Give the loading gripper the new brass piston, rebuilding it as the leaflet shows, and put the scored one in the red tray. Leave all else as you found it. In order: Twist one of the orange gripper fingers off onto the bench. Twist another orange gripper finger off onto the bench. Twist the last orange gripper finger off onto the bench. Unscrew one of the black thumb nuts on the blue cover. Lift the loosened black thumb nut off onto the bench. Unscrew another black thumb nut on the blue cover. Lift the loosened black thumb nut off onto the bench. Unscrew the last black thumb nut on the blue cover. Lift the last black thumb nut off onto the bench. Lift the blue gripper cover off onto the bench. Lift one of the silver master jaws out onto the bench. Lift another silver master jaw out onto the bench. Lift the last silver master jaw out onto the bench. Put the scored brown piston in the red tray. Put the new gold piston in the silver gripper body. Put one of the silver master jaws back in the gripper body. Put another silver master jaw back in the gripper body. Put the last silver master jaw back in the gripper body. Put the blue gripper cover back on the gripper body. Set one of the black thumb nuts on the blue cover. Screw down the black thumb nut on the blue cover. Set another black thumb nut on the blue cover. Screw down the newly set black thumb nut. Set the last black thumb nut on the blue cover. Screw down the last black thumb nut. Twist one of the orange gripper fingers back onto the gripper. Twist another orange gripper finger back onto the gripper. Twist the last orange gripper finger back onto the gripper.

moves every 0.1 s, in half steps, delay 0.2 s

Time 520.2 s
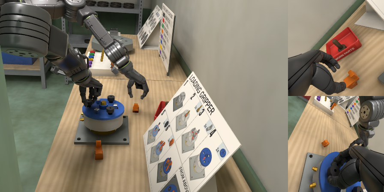C525 R456616475499600500550501587021t512523604i520556605m505556605r491536547l482535543e439535390 L499627517500600500400500501032t513483604i520439605m506438605r492466556l482467550e424549562

R498500501500562500500t501506499i499497499m500498499
R498498501497484504500t500501500i500501500m500501500
R498498501492416506500t500499500
R497498499492384506500i500502500m500502500e489436492
R497498499494384505500t500498500i500503500m500502500
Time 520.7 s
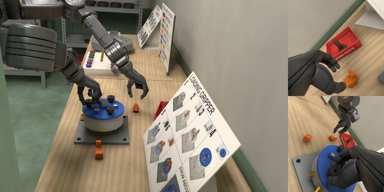C525 R456616476498600498575503566024t512521604i520557605m505557605r491536547l482535543e441543391 L499627517500600500400500501032t513483604i520439605m506438605r492466556l482467550e424549562

R500494500495394503500t500498500m500502500e498450522
R502492504496402500500i500502500e504510507
R499494503494396501500i500501500
R496496500494386501500i500501500r500499502l500499502
R495498498493378499500
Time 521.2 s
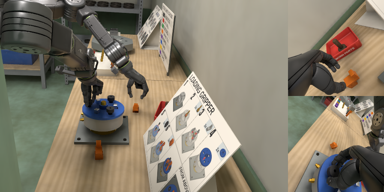C525 R456616476500600491512509599029t512519604i520560605m505560605r491536547l482535543e440534392 L498627518500600500400500501032t513483604i520439605m506438605r492466556l482467550e424549562

R494498501492374497500t500503500i500497500m500498500r501498508l501498507e516558548
R494498501493374495500t500505500i500494500m500495500e519536567
R492498502493388495500t500504500
R494498501495464496500t501503499i499498499m500499499r500500502
R498498501496552497500t501509498i499497499m500498499r500500499l500500499e497484486
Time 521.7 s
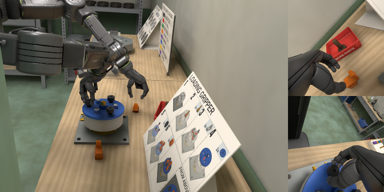C525 R456616476512599490425516564024t513521605i520557606m505557605r492534555l482533549e444549401 L499627517500600500400500501032t513483604i520439605m506438605r492466556l482467550e424549562

R502498499497618499500t501516495i499496498m500497498r500500497l500500498e489460454
R501498497500642500500m500496499
R500498500502640499500t501515496i499493498m500494498l501500498e487422480
R498498501502632499500r500500498l501500498
R498498501503624501500t502513497r499500498e490434512
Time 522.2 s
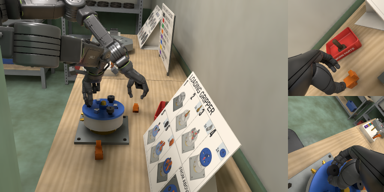C525 R456616475503598482483518597022t512523604i520558605m505557604r492534552l482533548e442540395 L498627517500600500400500501032t513483604i520439605m506438605r492466556l482467550e424549562

R498498501503622501500r499500498l500500498e497486499
R500498500503626501500
R501498497502636499500t504515496i499494499r500500498l500500498
R501498497501644497500
R499498498499648498500e514510561
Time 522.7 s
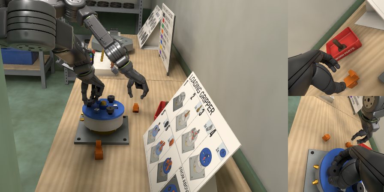C525 R456616476488598486560518578021t510523604i520557605m505556604r491534550l482533545e441534396 L499627517500600500400500501032t513483604i520439605m506438605r492466556l482467550e424549562

R499498498499636498500t504514496r500501498l500501499e510492576
R499498498499592498500
hold
hold
hold
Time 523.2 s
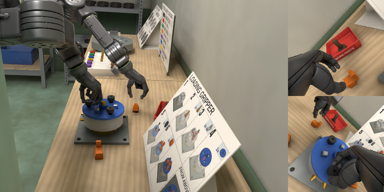C525 R456616475483598501598517499021t511523604i520557605m505556604r492535548l482534543e443535406 L498627517500600500400500501032t513483604i520439605m506438605r492466556l482467550e424549562

hold
R499498503498450501500t503510498i499496499m500496499r500501500l500501500e496494480
R499498503498402501500t500502500i500499500m500499500r500501500l500501500
R497498504500364500500t500499500i500501500m500501500r500499500l500499500e488484443
R495498503500354500500t500499500i500502500m500502500r500499500l500499500
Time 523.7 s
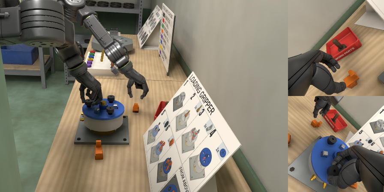C525 R456616476483598496596518519023t512522605i520557605m505556604r492535548l482535543e442534404 L499627517500600500400500501032t513483604i520439605m506438605r492466556l482467550e424549562

R495498503502358499500t500499500i500502500m500503500
R496498502502366499500t499498500i500502500
R498498501502374499500i500502500m500501500e500526479
R498496501502378499500i500501500e506562477
R496498500503374501500t500499500r500500501l501500501
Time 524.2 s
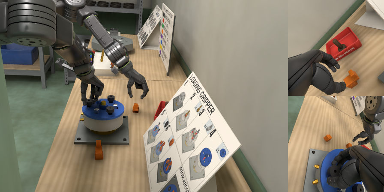C525 R456616476495598482533518593028t512519605i520560605m505560605r492534548l482534543e441532397 L498627518500600500400500501032t513483604i520439605m506438605r492466556l482467550e424549562

R495500498501366502500
R494500497501358502500t501505500i500496500m500497501r500500508l501499507
R494498497501352502500i500495500m500496501l500499506e514556553
R493498499501380502500i500495500e514526556
R496498500501468502500t501504499i500499500m500499499r500500501e503498519
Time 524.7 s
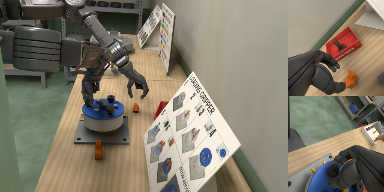C525 R456616475510598485449518584026t512520605i520559605m505559605r492534552l482533547e442546396 L499627517500600500400500501032t513483604i520439605m506438605r492466556l482467550e424549562

R498500501500562500500t501510497i499497499m500497498r500500498l500501498e495476478
R499500498499622498500t501517495i499495498m500496497l501500498
R499498498502640499500t501516495r500500497e486434460
R500498500502638499500t502515496i499493498m500494498l501500498
R501496502503632501500r500500498
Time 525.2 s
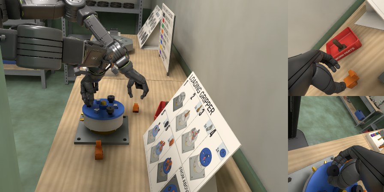C525 R456616475507598483466519592022t511523604i520558605m505557604r492534553l482533548e442543396 L499627517500600500400500501032t513483604i520439605m506438605r492466556l482467550e424549562

R498496501503626501500i499492498r500500498l500500498e491442509
R498498501503620501500r500500498l500500498e499500494
R500498500502624499500
R502498499501632497500t505515496r500500498l500500498
R501496497501642497500
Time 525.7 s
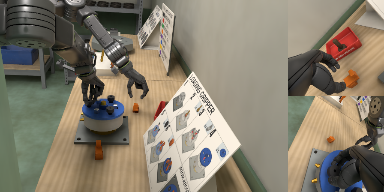C525 R456616475489598485555519582021t510523604i520557605m505557604r492534550l482533545e441534396 L499627517500600500400500501032t513483604i520439605m506438605r492466556l482467550e424549562

R499496498501648497500e513508559
R499498498501612497500t502509498i499496499m500497499e507480569
R500498500499522498500t500502500i500499500m500499500r500500501l500500501
R499498503499430498500t500499500i500501500m500501500e492472484
R496498502499374498500t500499500i500502500m500502500
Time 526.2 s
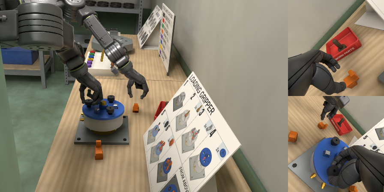C525 R456616475483598499598518512022t511522604i520557605m505556604r492534549l482533544e443536404 L499627517500600500400500501032t513483604i520439605m506438605r492466556l482467550e424549562

R496498502499358498500t500499500i500503500m500503500
R496498500500364500500t500499500e491480478
R496496502502372499500
R497496504502378499500i500499500e503546471
R498496501502378499500t501498500i499500500r500500502l500500501e508592464
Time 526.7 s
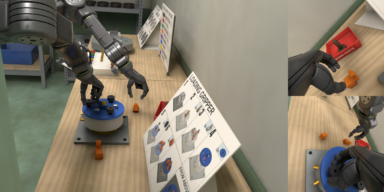C525 R456616476492598483545519587028t511520605i521560605m505560605r492534550l482533545e441530399 L499627517500600500400500501032t513483604i520439605m506438605r492466556l482467550e424549562

R496500497501374502500r500500503
R495500496501364502500i500501500l500500501
R494500497501356502500t501502500i500496501m501496501r499500504l500500504
R493498499501352502500t501501500e514548561
R493498499501396502500t501501500i500498500m500496500e511518551
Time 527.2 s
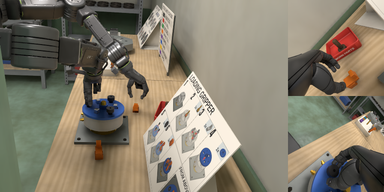C525 R456616475509598484454519587029t512518605i520560605m505559605r492534553l482533547e443547396 L499627517500600501400500501032t513483604i520439605m506438605r492466556l482467550e424549562

R496498500501488502500t501505499m500500499
R499500498500578500500t501511498i499497498m500498498r500501498l501500499e494472471
R501498497500630500500t501512498r500500497l501500498
R501498497502642499500t502512497i499496499m500497499
R500498500502638499500i499494499m500496499r500500498l501500498e487420484
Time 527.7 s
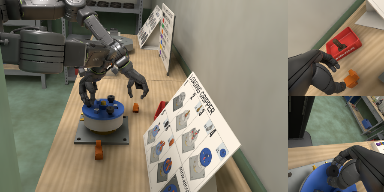C525 R456616476511598485442518579023t512521604i520558605m505557604r491534554l482533549e443548400 L499627518500600500400500501032t513483604i520439605m506438605r492466556l482467550e424549562

R498498501502630499500t503511497i499492498m500494498r500500498l501500498e489420506
R498498501503626501500r500500498e494458501
R498498501503626501500t503513497i499491498m500494498r500500498l500500498
R499498498504634498500r500500498l500500498
R499498498501642497500
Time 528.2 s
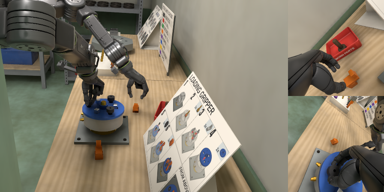C525 R456616475493598482535519592022t511523604i520557605m505557604r491534551l483533546e441534396 L499627518500600500400500501032t513483604i520439605m506438605r492466556l482467550e424549562

R499498498501646497500i499492498r500501498l500501499e513516550
R499498498501648497500e511494573
R499498498501614497500e506478571
R498496501498566496500
R498496501t504514496i498493498r500501499l500501499
